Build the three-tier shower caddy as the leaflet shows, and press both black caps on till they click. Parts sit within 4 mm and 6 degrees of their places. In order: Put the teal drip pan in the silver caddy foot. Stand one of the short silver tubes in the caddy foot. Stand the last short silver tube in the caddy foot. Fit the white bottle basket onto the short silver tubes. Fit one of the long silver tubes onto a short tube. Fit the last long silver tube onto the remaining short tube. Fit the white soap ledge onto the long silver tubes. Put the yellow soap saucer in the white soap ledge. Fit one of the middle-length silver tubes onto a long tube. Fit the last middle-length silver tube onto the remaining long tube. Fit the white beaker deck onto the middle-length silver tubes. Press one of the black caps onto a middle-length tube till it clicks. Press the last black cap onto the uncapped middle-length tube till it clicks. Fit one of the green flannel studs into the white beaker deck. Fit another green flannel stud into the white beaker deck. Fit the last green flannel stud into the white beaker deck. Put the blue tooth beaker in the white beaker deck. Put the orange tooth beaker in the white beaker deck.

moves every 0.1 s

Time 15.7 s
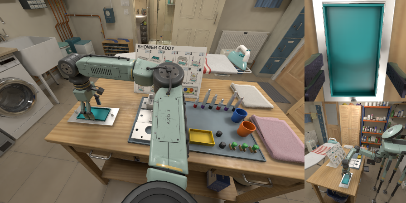C542 R429607358500600500510500600090e516550335 E508542

R544488505500501500500
R550489506e545495487
R553490506500500500490e545495484
R553491506e543497483
R554492506499501500484e542499481
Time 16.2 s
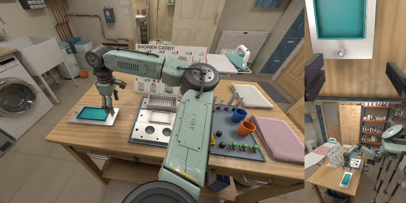C542 R456601361500600501510499599087e540548327 E508542

R554492506e540500479
R553493506500501499488e536501478
R554492507e534501477
R555492507499500499490e532501476
R554492506e530500475
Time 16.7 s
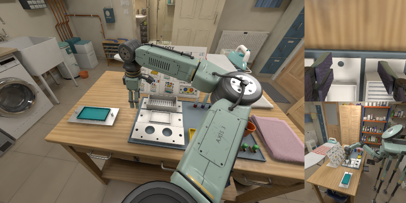C542 R485597365500600500512500599064e560548315 E508542

R554493506500501500490e528502475
R554492506e526503475
R555492506500501499490e523504476
R554492506e519502478
R554493507e517502479
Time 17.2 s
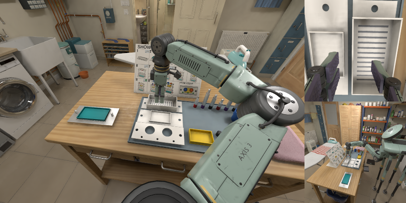C542 R515593368500600500513500599048e574550302 E508542

R553493507e515503480
R554493506500501500489e513501481
R554493506e511501483
R553494506e509501485
R552496506e507502489
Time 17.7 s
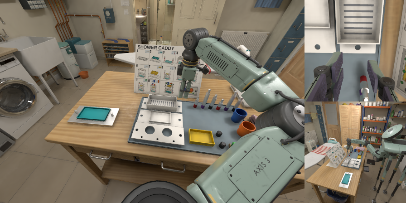C542 R544589371499600500514500599037e580551292 E508542

R546498505e505502492
R539501505500501499500e504502493
R530504504e502496494
R518505502e500491495
R509504501e500493495
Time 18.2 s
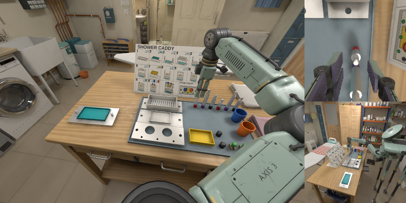C542 R563590373499600500514501599037e582551288 E508542

R503503501e500497498
R501502501
hold
R500501500
hold
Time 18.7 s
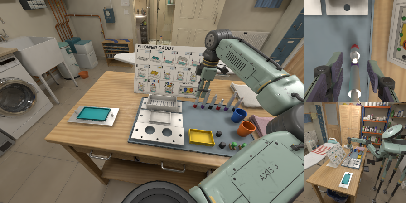C542 R564591374500600500514500599037e582550288 E508542

hold
R500504499
R500509499
R500517500
R499524500
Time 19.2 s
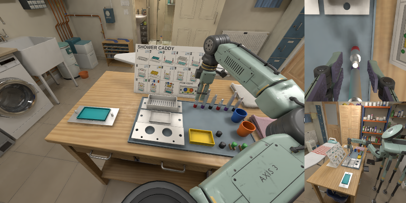C542 R564596374500600500515500599037e583552287 E508542

R499526500e504510498
R500522500
R500516500
R500510500500500500475
R501505500
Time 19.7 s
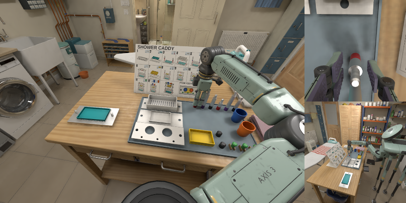C542 R564605373500600500515500599034e585557287 E508542

hold
hold
hold
hold
hold
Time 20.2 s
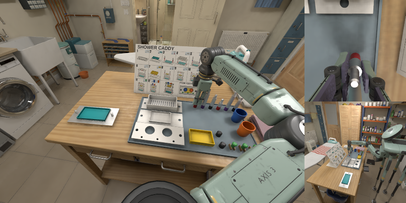C542 R564606373500600500515500599017e585557287 E508542

hold
R500496500500500500492
R500490500
R499481500
R496474500e495486502
R482474499e493484504
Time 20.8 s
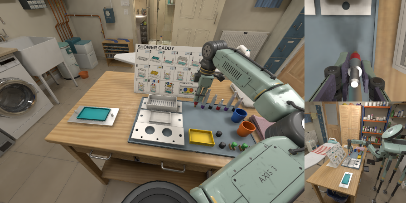C542 R563598373500600500515500599017e584554287 E508542

R466477497e492485506
R453483496e491488510
R448489496e490490512
R447494496e489492514
R446495496500499501500e488493516
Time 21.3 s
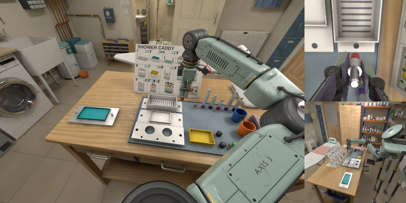C542 R539590372501600500515500599017e578547292 E508542

R446496496e486493518
R447497496e484493519
R446498496e482494521
R448498496500499500500e480493521
R447498495e478493522
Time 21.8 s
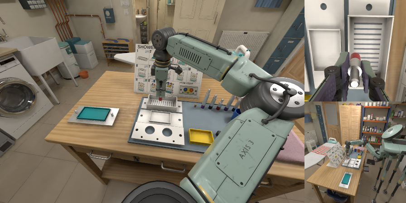C542 R510588369501600500513500599017e569543303 E508542

R446498495e476493522
R446498496e473493523
R446498496e471495523
R447498496500499501500e469494521
R447498496e468502524
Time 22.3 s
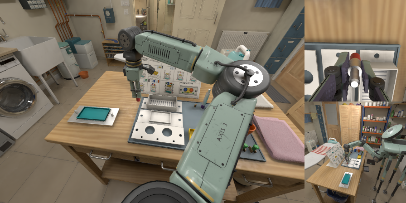C542 R481587367500600500512500599017e554539315 E508542

R446498496e465510528
R447499496e463506524
R446498495e460499519
R445497495e457496516
R446498496500499500500e456497514
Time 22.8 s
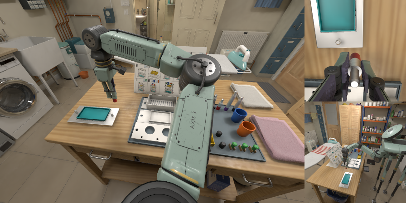C542 R451586364500600499512500599017e532541327 E508542

R448498496e456498511
R447499496e454499509
R445499495501499501500e452499506
R446501496
R448502496
